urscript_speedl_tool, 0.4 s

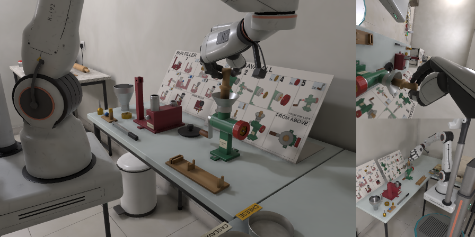R 145 155 831, 31 57 76, -93 0 37, 21, tips 22 44 176, 34 84 178, 9 88 178, -15 61 79, -32 59 72. Base. Camera 435, 0 35 94, 100 0 0

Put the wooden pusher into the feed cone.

speedl(in_tool([0.006, -0.002, 0.028, 0.01, 0.33, -0.02]), a=5)
rq_move(244)
set_thumb([0.000, 0.000, 0.000])
set_index([0.000, 0.000, 0.000])
set_middle([0.000, 0.000, 0.000])
set_ring([0.000, 0.000, 0.000])
set_little([0.000, 0.000, 0.000])
set_base([0.000, 0.000, 0.000])
